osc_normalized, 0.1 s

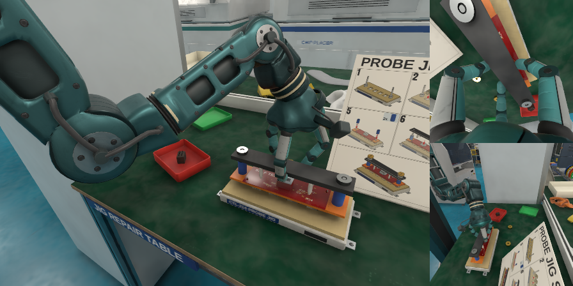R 409 -242 105, 0 0 -100, -42 91 0, 48, tips 0 -31 151, 32 18 153, -26 15 151. Base. Camera 9 -303 408, 73 42 -53, 46 -89 -8

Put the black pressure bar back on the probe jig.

[0.000, 0.004, 0.000, 0.000, 0.000, 0.000, 0.55, 0.000, 0.000, 0.000, 0.000, 0.000, 0.000, 0.000, 0.000, 0.000, 0.000, 0.000, 0.000]
